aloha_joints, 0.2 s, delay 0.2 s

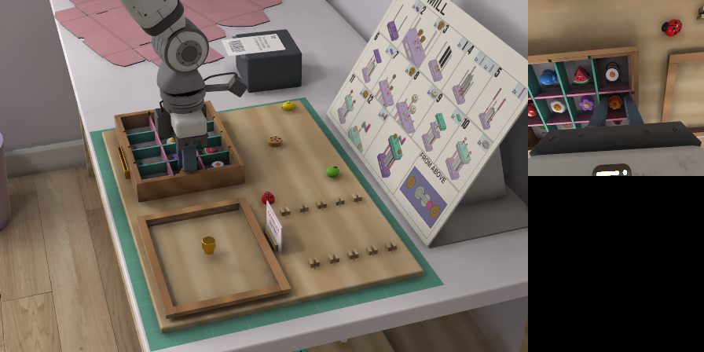R joints -7 35 115 0 30 9, 529 57 35, -1 0 -100, -3 -100 0, 30. Torso joints 488. Base. Camera 281 -1076 795, 26 79 -56, 95 -32 -1
[-0.122, 0.616, 2.016, -0.003, 0.523, 0.151, 0.28, 0.488, 0.000, 0.000, 0.000]

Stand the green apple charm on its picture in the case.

[-0.122, 0.609, 2.015, -0.003, 0.531, 0.150, 0.24, 0.488, 0.000, 0.000, 0.000]
